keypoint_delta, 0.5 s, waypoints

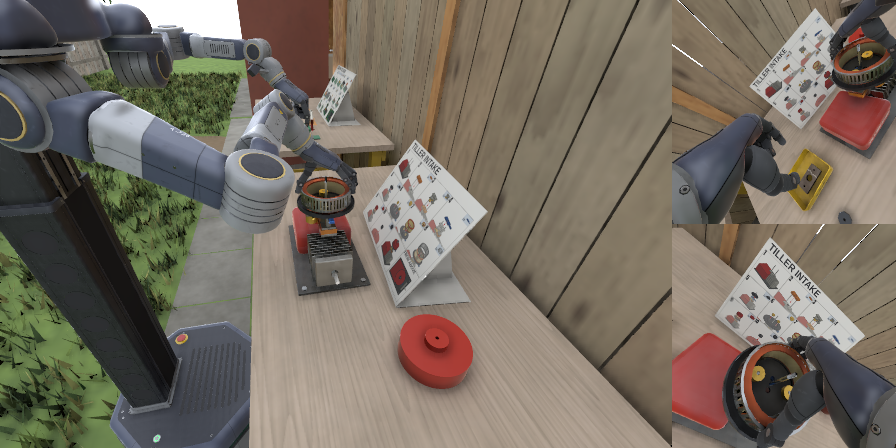R -22 368 708, 0 100 0, 98 0 21, 96, tips 15 -25 117, 22 119 116, 5 118 118, -12 114 118, -28 110 99. L -126 283 994, 0 100 0, -98 0 22, 30, tips 15 -16 125, 15 -78 125, 7 -44 74, -10 -40 66, -21 -39 60. Base. Camera 606, 1 56 83, 100 -1 0

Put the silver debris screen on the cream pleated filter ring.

R500508500500499500500499500t500497498i500503497m500503497r500503498l500503498 L500500500504500499496500501t500500500i500501500m500500500r500500500l500500500 B500500500
